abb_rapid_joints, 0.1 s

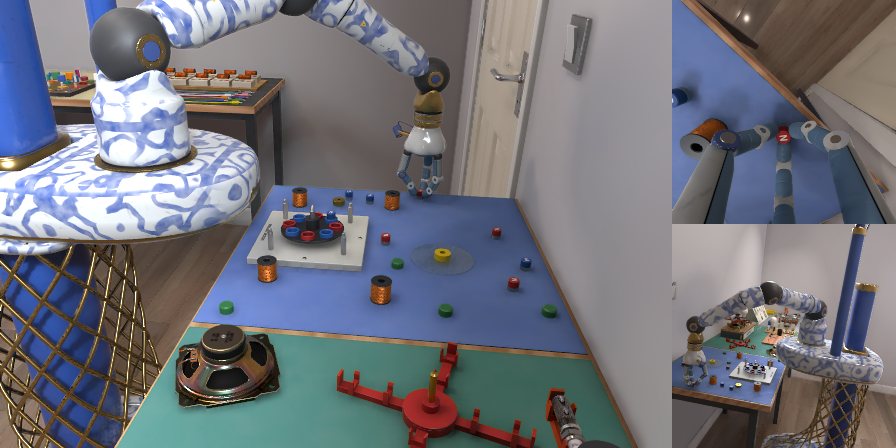R joints -58 72 -40 69 48 56 -3, 526 343 22, 0 0 -100, 97 24 0, 14, tips 0 -16 147, 13 7 147, -12 7 147. Torso joints 579. Base. Camera 458 -787 471, -10 89 -44, 99 12 1
MoveAbsJ [-57.5,72.1,-40.2,68.9,48.2,55.6,-3.2], vmax, fine, tool0;
g_MoveTo 14.2;
Set_thumb [0.0,-16.3,146.6];
Set_index [13.4,7.4,146.9];
Set_middle [-12.0,6.8,146.8];
Set_torso [579.5];
Set_base [0.0,0.0,0.0];

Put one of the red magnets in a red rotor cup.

MoveAbsJ [-58.0,70.9,-40.4,70.3,48.1,55.6,-3.0], vmax, fine, tool0;
g_MoveTo 0.0;
Set_thumb [0.0,-7.5,142.7];
Set_index [1.6,1.5,141.0];
Set_middle [-3.9,2.6,141.7];
